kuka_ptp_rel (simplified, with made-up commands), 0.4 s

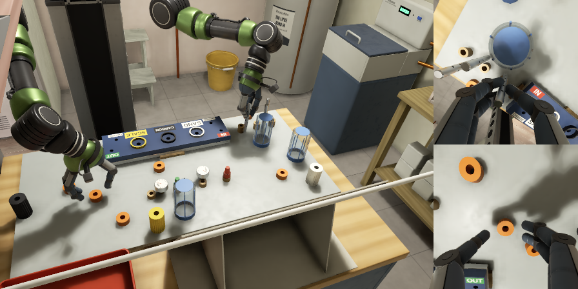R joints -15 31 45 41 -78 83, 598 -12 51, 0 0 -100, 21 -98 0, 53, tips 0 -36 145, 12 35 146, -12 35 146. L joints 45 6 90 40 -98 89, 426 463 101, 0 1 -100, 63 -78 -1, 0, tips 0 7 146, 12 -11 147, -12 -7 146. Torso joints 816. Base. Camera 1228 108 722, -72 23 -66, 27 96 5

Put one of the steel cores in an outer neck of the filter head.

R: PTP_REL {A1 0.10, A2 -0.03, A3 0.07, A4 0.00, A5 -0.09, A6 -0.06}
R: GRIP(53.5)
L: PTP_REL {A1 -6.66, A2 -4.72, A3 10.88, A4 0.55, A5 -2.58, A6 6.55}
L: GRIP(0.5)
